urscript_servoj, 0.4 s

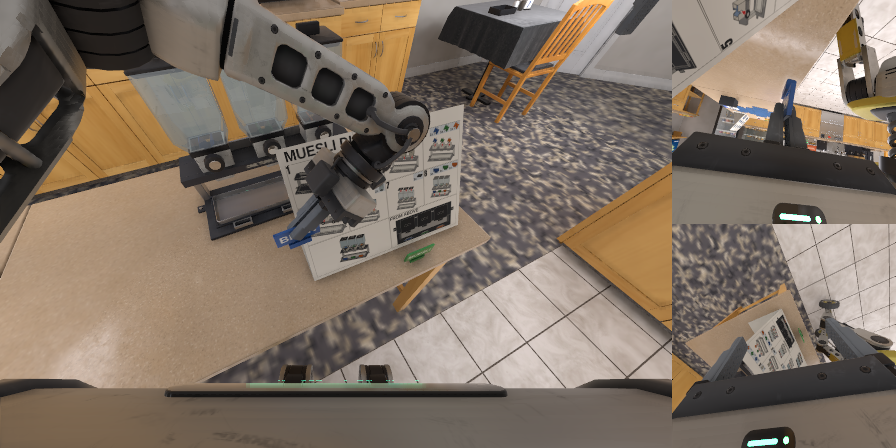R joints 131 55 -111 67 -74 111 89, 460 -420 1201, 0 0 -100, -98 -21 0, 110. L joints 109 -6 -120 88 -53 107 17, 314 61 995, -32 67 -67, -90 -43 0, 4. Torso joints 428. Base. Head 0 54. Camera 113 0 1291, 58 0 -81, 0 -100 0
servoj([2.2916, 0.9554, -1.9356, 1.1780, -1.2864, 1.9437, 1.5553]) # right
rq_move(1) # right
servoj([1.9024, -0.1043, -2.0874, 1.5358, -0.9187, 1.8611, 0.2937]) # left
rq_move(246) # left
set_torso([0.428])
set_base([0.000, 0.000, 0.0000])
set_head([0.0000, 0.9498])

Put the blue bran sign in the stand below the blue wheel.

servoj([2.2903, 0.9569, -1.9360, 1.1827, -1.2866, 1.9408, 1.5578]) # right
servoj([2.1150, 0.0321, -2.1479, 1.5790, -0.8664, 1.9286, 0.1004]) # left
rq_move(255) # left
set_torso([0.430])
set_base([0.000, 0.000, 0.0002])
